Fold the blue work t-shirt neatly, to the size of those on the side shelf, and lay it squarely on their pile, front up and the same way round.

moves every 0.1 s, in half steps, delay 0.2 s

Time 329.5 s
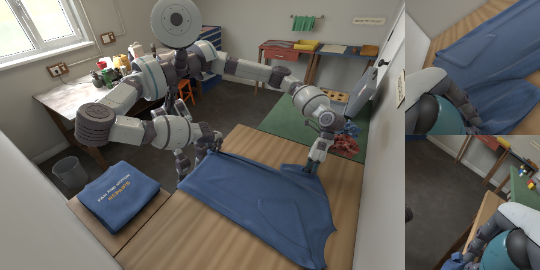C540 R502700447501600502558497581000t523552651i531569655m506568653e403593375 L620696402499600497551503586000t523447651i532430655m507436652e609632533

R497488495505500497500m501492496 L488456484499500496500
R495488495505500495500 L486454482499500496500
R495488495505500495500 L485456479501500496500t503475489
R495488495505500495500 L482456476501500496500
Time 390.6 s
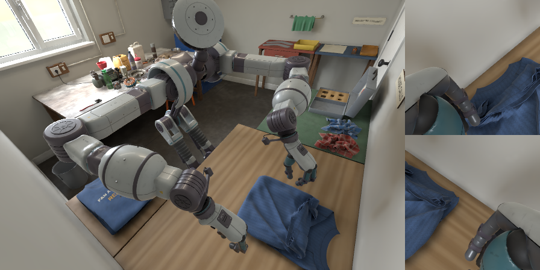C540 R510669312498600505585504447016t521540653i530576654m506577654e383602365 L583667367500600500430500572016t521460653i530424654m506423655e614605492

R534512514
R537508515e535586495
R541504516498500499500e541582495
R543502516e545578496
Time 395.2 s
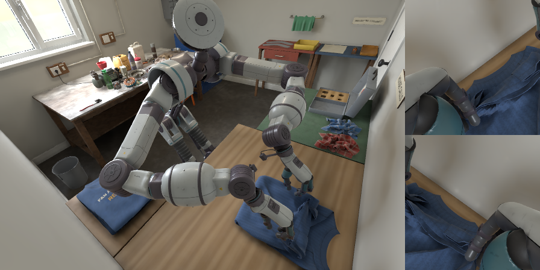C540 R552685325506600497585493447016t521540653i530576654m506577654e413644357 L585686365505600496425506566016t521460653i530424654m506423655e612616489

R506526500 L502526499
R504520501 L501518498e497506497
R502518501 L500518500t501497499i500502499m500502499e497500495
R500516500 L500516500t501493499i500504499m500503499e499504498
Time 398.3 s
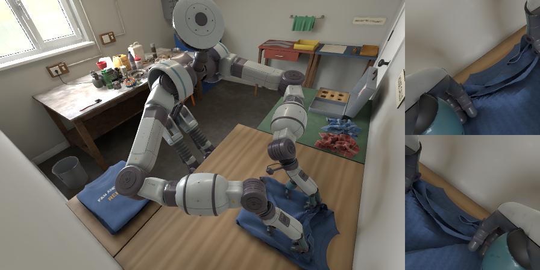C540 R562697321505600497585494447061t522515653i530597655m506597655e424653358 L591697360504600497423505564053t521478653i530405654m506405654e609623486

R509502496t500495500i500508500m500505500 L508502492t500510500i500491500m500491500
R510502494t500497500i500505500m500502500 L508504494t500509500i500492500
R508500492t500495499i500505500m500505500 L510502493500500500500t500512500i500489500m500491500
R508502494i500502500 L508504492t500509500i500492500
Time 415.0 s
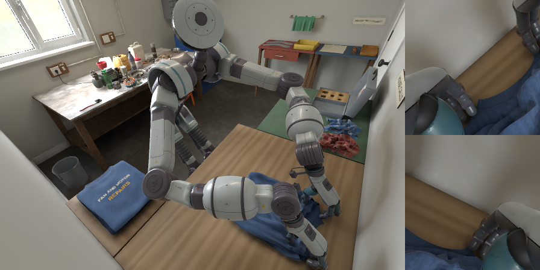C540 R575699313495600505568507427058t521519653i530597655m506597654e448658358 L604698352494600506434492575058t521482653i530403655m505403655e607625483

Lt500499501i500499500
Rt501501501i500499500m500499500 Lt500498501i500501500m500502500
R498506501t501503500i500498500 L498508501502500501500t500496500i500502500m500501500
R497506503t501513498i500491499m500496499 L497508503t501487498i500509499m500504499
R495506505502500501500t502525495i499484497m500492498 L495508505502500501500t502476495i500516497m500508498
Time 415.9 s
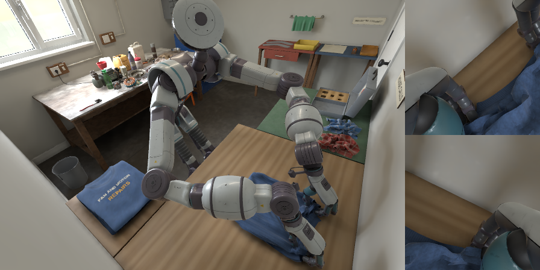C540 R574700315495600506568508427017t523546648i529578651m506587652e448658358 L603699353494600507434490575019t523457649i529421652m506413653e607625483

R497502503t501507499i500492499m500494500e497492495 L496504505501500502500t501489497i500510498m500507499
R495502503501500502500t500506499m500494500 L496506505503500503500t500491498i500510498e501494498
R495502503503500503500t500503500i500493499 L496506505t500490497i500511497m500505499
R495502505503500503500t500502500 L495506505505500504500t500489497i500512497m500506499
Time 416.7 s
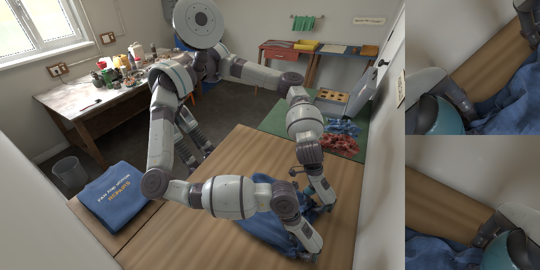C540 R572700317492599509568512427003t523551649i530574653m506576653e447657358 L601698355490599511435486574006t524451650i530425653m506424653e607624483

R495502503t502518493i499483494m500492498 L493508504
R495502503t502519492i499482493m500492497 L495508505t501480492i499518494m501508497
Rm500492497 L497508503t501478491i500518493m501509497
Rt502520491i500481493
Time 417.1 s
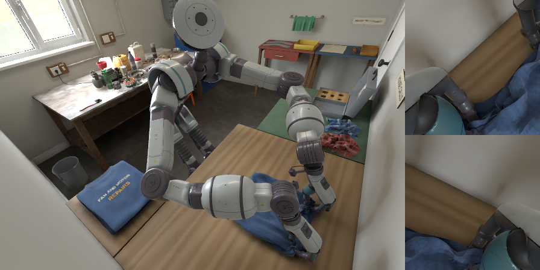C540 R571699317491599511568514428002t523552650i529574654m506573653e447657357 L601698356489599513435483574005t523451650i529426654m506425653e607623483

Rm501492497 Li500519493m500509497
hold
Rt502521491m501492497 Lm500509496
Ri499481493
R500500500m500492497 L498504501500500500500t502477491m501509496
R499494502499500498500 L497500503498500499500
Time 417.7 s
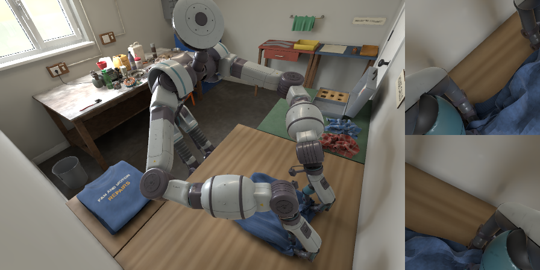C540 R571699317490599511567514428001t523551650i530573654m506572653e447657357 L601698356489599513435483574004t523451650i529426654m505426654e607623483

R498486501497500495500t502522491i499480492m500492497 L497492503497500497500
R498478501495500495500m501492497 L495484503496500493500
R497468503494500492500 L495476503494502490500i500520492m500510496
R495464503493500490500t502523490 L496470505493500490500
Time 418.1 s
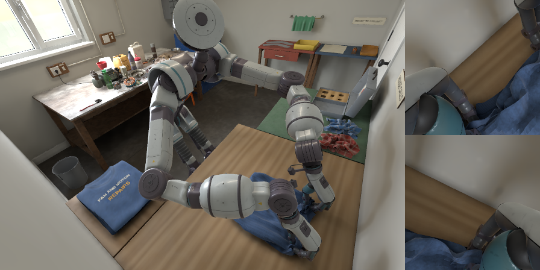C540 R571698318492599509568512427001t523551651i531572654m506571653e445657357 L600697356490599511435485574004t523451651i529426654m506427654e608623484

R495464503493500488500m500492496 L496466505493500490500t502477490e511474511
R495464503493500488500 L495466505493500490500
R495468505493500490500 L495466503493500490500
R495468503493500490500 L495468503494500490500
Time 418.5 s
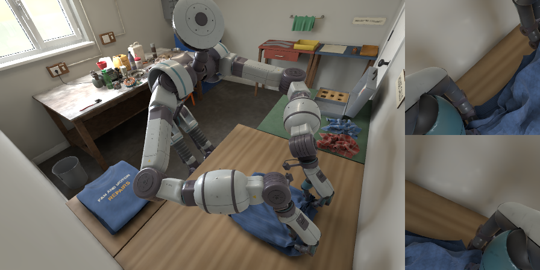C540 R570690318500600504568503427000t523551651i531572654m506571653e441655357 L600690357498600506434494575003t523451651i528426654m505427654e610620486

R497470503493500490500 L495470503494500490500
R497476503494500492500 L498476501494500492500
R498484501495498495500 L498482501495500495500
R498488499497500495500 L499486502497500495500
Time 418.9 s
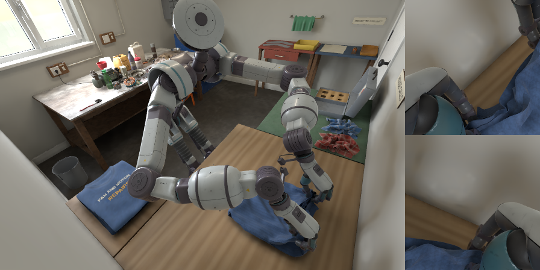C540 R570684318507600498568494427000t522551651i531572654m506570653e436654357 L599684357505600501434503575003t523451651i528426654m505427654e611616488

hold
L500498500
hold
hold
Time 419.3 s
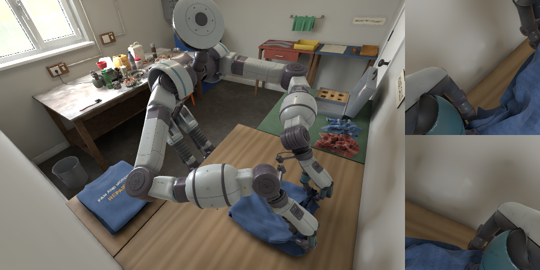C540 R569682318510599496568491427000t522551651i531572654m506570653e434654357 L599682358508600499434506575003t523451651i528426654m505427654e612614489

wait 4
R499494502 L500494500
R497488503 L498488501e501486502
R495480505 L495480505499500498500
R492476506499500498500 L492476506
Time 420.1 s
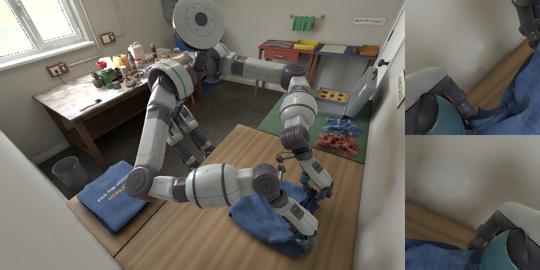C540 R569681319510599497568491427000t522551651i531572654m506570653e434654357 L599681358508600499434506575003t523451651i528426654m505427654e612614489

R490470507 L490470507499500498500
R487464509499500498500 L490464507499500498500
R485456510499500498500 L487456511499500498500
R482454512497500497500e479476492 L484452514499500498500e506470508
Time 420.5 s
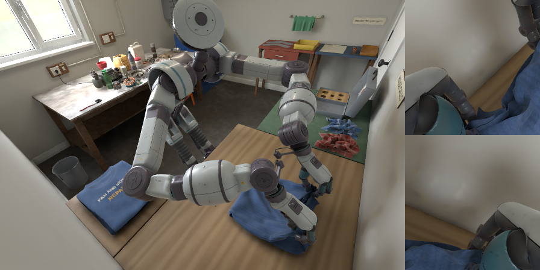C540 R568675320511599496568489427000t522551651i531572654m506570653e432652356 L597676359510600498434508575003t523451651i528426654m505427654e612611489

R482450514 L482450514497500497500e506466510
R479452515499500498500 L479452515497500495500
R479452515499500498500 L479452515
R479454515499500498500 L479454515499500498500
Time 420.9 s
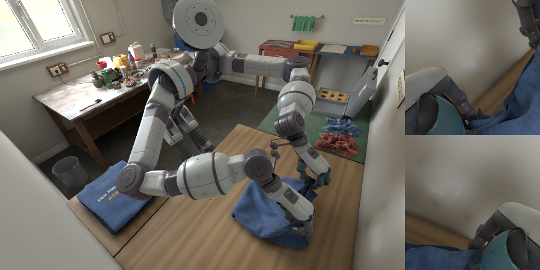C540 R564666322513599494568486428000t522551651i531572654m506570653e428647355 L594666361512599496434511575003t523451651i528426654m505427654e614606491

R479452515499500498500 L479452515499500498500
R479454517499498498500 L477454516499500498500e501468504
R474456518499500498500 L476456518499500498500e501468504
R472456519499500498500i498480492 L474456518499500496500e501472504
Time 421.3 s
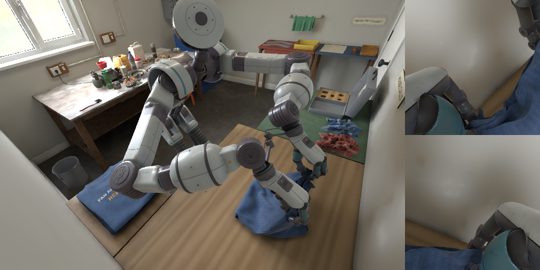C540 R560656326515599492567484428000t522552650i531572654m506570653e424643355 L589656365514599494435513575003t523450651i528426654m505427654e614601493

R472458519499500498500 L472456519e499472504
R472456519499500498500 L472456519499500498500e499472504
R471456521497500497500 L471454521497500497500e498468506
R469462522499500498500 L471464523499500498500
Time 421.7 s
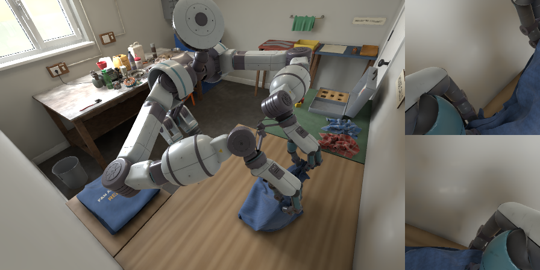C540 R555647329518598491567481428000t522552650i529572654m506570653e419639354 L584647368516598493435516574003t523450651i528426654m505427654e615595494

R471454521499500496500 L472452519499500498500
R471464523501500498500 L469464522501500498500
R471460521499500498500 L471458521499500496500
R472458519499500498500 L471458521499500496500
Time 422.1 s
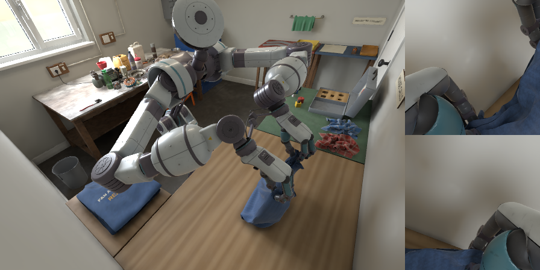C540 R549638334520597489566478428000t522552650i529572654m506570653e412633355 L578639373518598491435518574003t523450651i528426654m505427654e615590495

R473460522499498498500 L473458522499500498500e495470503
R476456520499500498500 L476456520499500498500e495464505
R476454525499498498500e485480500 L476452525499498498500
R480452526497498497500 L475450528499496498500
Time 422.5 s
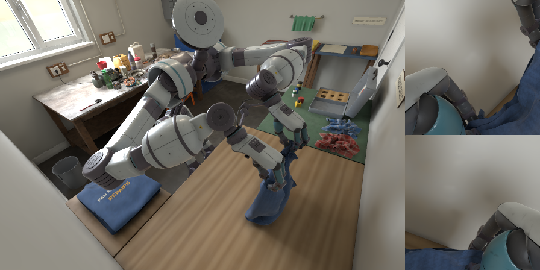C540 R543630338522597488566476429000t522552650i529572654m506570653e406628356 L573630377520597490436521574003t523450651i528426654m505427654e614584496

R482444528497496497500 L479444531497496495500
R484452533499494498500 L480452536499496496500
R491454533499494498500 L483454537499494498500
R496460530499494498500 L488460536499492498500
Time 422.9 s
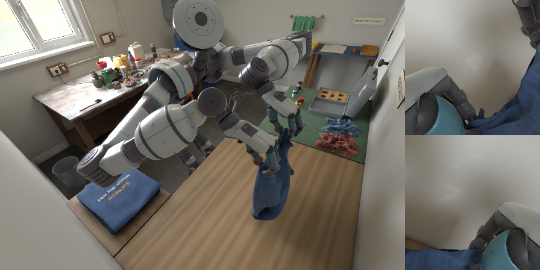C540 R539619344525596486567473431000t522552650i529572654m506570653e404624356 L568619383523597488435524572003t523450651i528426654m505427654e613577498

R505470526499494498500 L495470534499492498500
R510478524499494498500 L502478530501494498500
R516486525500492500500 L506486529501494498500e501482517
R520488526500492500500 L510488532501492498500e503482519
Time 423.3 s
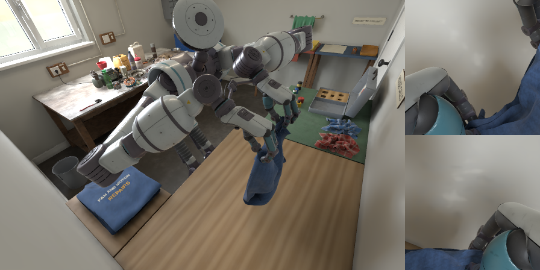C540 R539612350527595486569470434000t522552650i529572654m506570653e405623355 L566612391525596488432526568003t523450651i528426654m505427654e613572500

R523490527501492498500 L511490534501492498500e504484522
R525490530499492498500 L513490537501492498500e508494523
R526492532499492498500 L514492539501492498500e509492527
R530492535501492498500 L515492542501490498500e505472535
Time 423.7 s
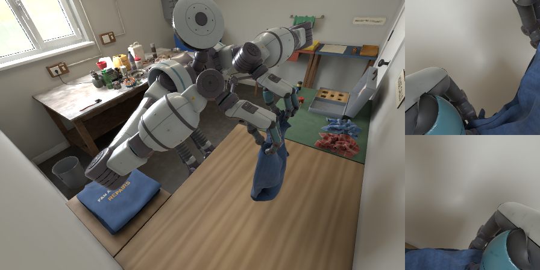C540 R543609355529595487573470438000t522552650i529572654m506570653e411625353 L568609397527596489429527565003t523450651i528426654m505427654e614569505

R531492536500492500500 L519492545501490498500e498452543
R534494541500490500500 L518492547501490498500e500458544
R536494543499490498500 L519494551500490500500e499462548
R538494544499490498500 L523494552500488500500e496456551
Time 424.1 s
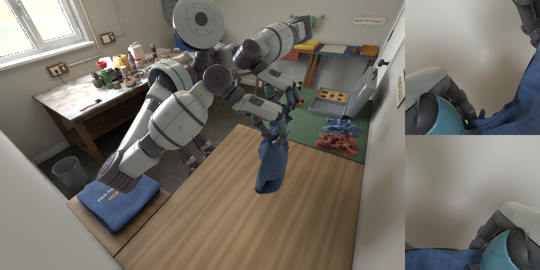C540 R550608363530595489576469443000t522552650i529572654m506570653e421628351 L572608406529595491425529560003t523450651i528426654m505427654e615564511

R541496547500488500500 L524496555500488500500e499468549
R542496549500488500500 L522494554501488498500e506484545
R541498547500488500500 L523498552501490498500e507494541
R536498541500490500500 L522498548500490500500
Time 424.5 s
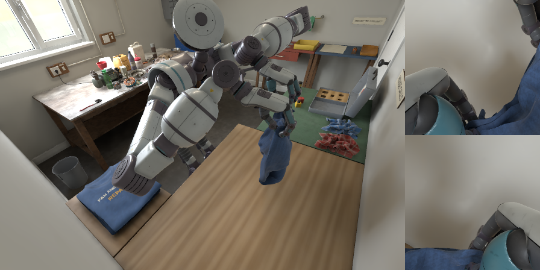C540 R558607372532594491580468449000t522552650i529572654m506570653e433631350 L577607417530595492421529554003t522450651i528426654m505427654e615557522

R530498535500492500500 L518498540502492501500
R525500530501494498500 L514498533502492501500
R519500522501494498500 L510498524
R513500514 L508498517500496500500
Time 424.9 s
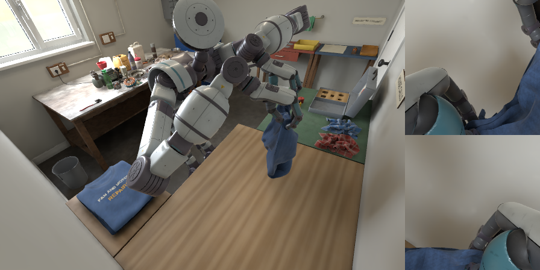C540 R565606380532594493583468455000t522552650i529572654m506569653e444632349 L581607427530595494418529549003t522450651i528426654m505427654e617557530

R506500508500498500500 L504500509
hold
hold
hold
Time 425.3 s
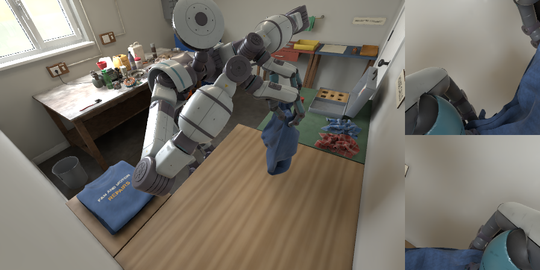C540 R568607383533594494584468456000t523552650i529572654m506569653e449633349 L583607430530595495417529547003t522450651i528426654m505427654e618557533

hold
hold
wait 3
B497499498
B491496494
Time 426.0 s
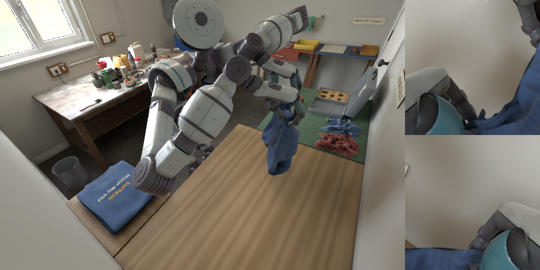C540 R568607383533594494584468456000t523552650i529572654m506569653e449633349 L582607430531595495417529547003t522450651i528426654m505427654e618557533

L498498501 B483493489
B476491483
B469488478
B462486474
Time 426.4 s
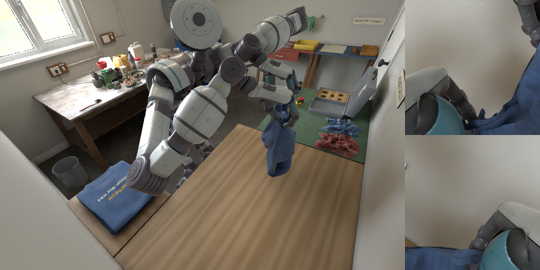C540 R561607382532594493583468455000t523552650i529572654m506569653e443633350 L577607428530595495417529549003t522450651i528426654m505427654e615557532

R498498501 B456483471
B451482467
B446480463
B441479459
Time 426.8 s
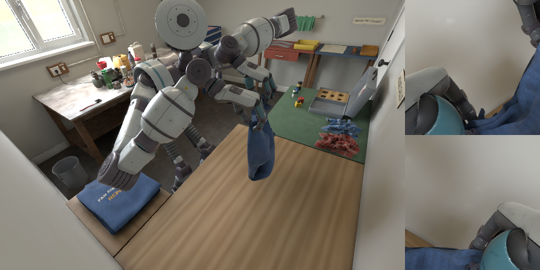C540 R533607380532594491579468448000t522552650i529572654m506569653e415633357 L552607425530595492422529555003t522450651i528426654m505427654e600557525

B437477457
B434476455
B431475453
B430475452
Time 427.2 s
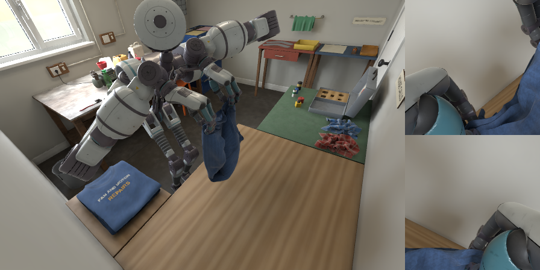C540 R491607380531594487573468439000t522552650i529572654m506569653e373633371 L515607423529595489429529564003t523450651i528426654m505427654e575557517

B429475451
B429475452
B429475452
B431475453
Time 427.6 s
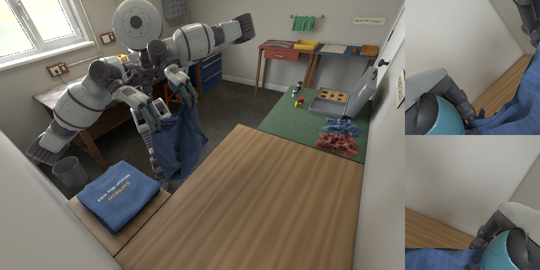C540 R441607387529594483564468430000t522552650i529572654m506569653e324633394 L471607426527595485438529573003t523450651i528426654m505427654e545557511

B434476454
B437477457
B441478460
B445480462
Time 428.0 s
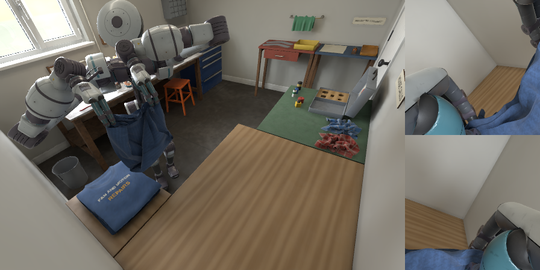C540 R395606401527594479554467422000t522552650i529572654m506569653e279633424 L430606435525595481449529581003t523450651i528426654m505427654e514557510

B450482465
B455483469
B462485474
B469488479
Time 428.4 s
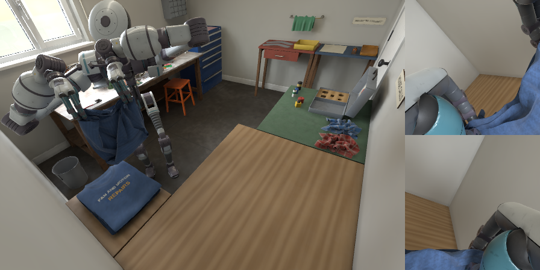C540 R360606416524594476545467417000t522552650i529572654m506569653e246633452 L398606446523595479457529586003t524450651i528426654m505427654e489557511

L503502497500500500500 B476491483
B483493488
B490496493
hold
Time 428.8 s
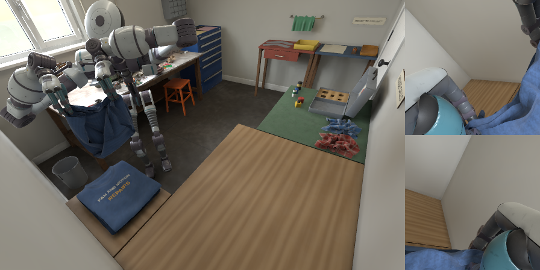C540 R342606426523594475540467414000t522552650i529572654m506569653e228633470 L381606454522595477463530588003t524450651i528426654m505427654e474557514

hold
hold
L502500499
hold
